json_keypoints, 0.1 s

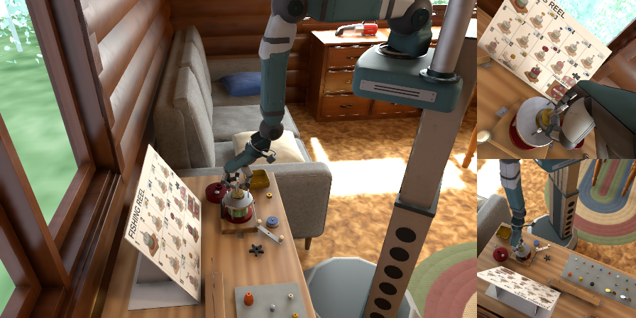R 423 333 120, -6 8 -100, 84 54 0, 3, tips 17 33 106, 19 58 107, 7 44 66. Base. Camera -72 1126 839, 44 -72 -54, -86 -51 -1
{"arm": {"points": [429.5, 323.5, 239.9, 412.9, 326.9, 120.5, 432.4, 339.4, 120.4], "thumb": [17.3, 32.9, 106.2], "index": [18.5, 58.2, 106.9], "middle": [6.6, 44.1, 66.5]}, "base": [0.0, 0.0, 0.000]}

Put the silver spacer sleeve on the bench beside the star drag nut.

{"arm": {"points": [430.1, 324.1, 239.8, 414.5, 328.0, 120.4, 432.0, 339.2, 120.3], "thumb": [17.3, 34.1, 105.1], "index": [19.0, 56.9, 105.9], "middle": [6.6, 44.7, 64.8]}, "base": [0.1, 0.0, -0.001]}
